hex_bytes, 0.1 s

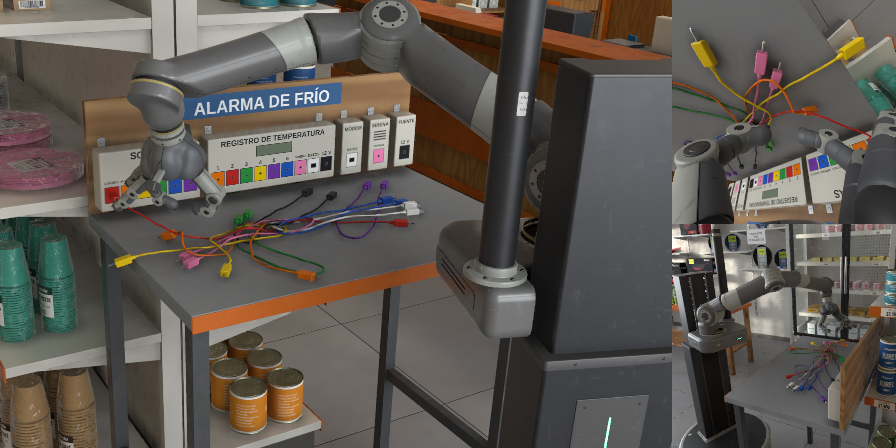R -253 598 1585, 9 91 40, -96 -4 29, 29, tips 0 -27 158, 30 121 160, 0 25 160, -30 125 157. Camera 687, 2 36 93, 100 -4 0

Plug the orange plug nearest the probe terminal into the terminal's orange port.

7B18318167297E162DCF3800800800800800800800800800800800800
